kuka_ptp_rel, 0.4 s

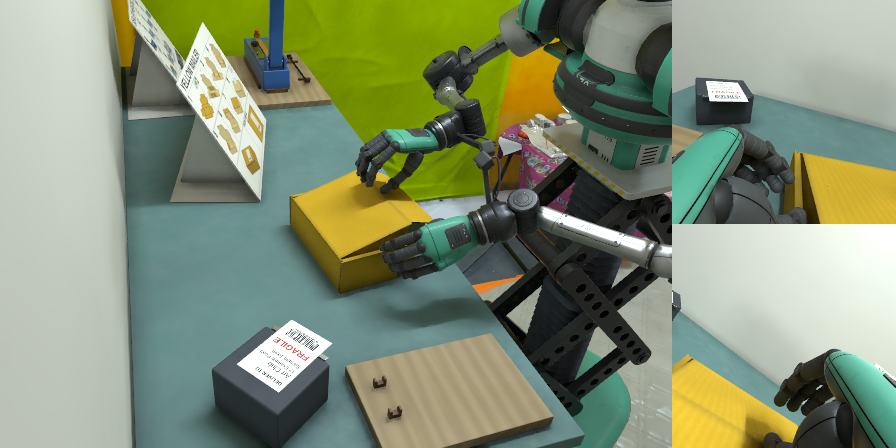R joints 41 37 -68 124 -21 -72 74, 490 -27 131, 59 8 -81, 80 10 59, 28, tips 16 28 123, 21 69 125, 4 73 125, -12 76 122, -27 77 109. L joints 27 54 -56 121 -15 -49 130, 506 110 86, 50 -60 -62, -84 -52 -17, 23, tips 17 -29 124, 21 -67 126, 4 -67 125, -12 -67 122, -28 -69 109. Torso joints 284. Base. Camera 866 865 689, -26 -79 -56, -96 29 4

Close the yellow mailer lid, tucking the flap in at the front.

R: PTP_REL {A1 -1.65, A2 0.90, A3 -2.66, A4 -0.86, A5 -8.92, A6 1.86, A7 5.11}
R: GRIP(47.4)
R: SET_thumb({thumb_x -0.7, thumb_y -6.0, thumb_z 0.2})
R: SET_ring({ring_x 0.0, ring_y -1.2, ring_z 0.0})
L: PTP_REL {A1 -0.06, A2 0.05, A3 0.01, A4 0.17, A5 -0.08, A6 -0.11, A7 0.02}
L: GRIP(34.0)
L: SET_thumb({thumb_x -3.2, thumb_y 1.7, thumb_z 0.2})
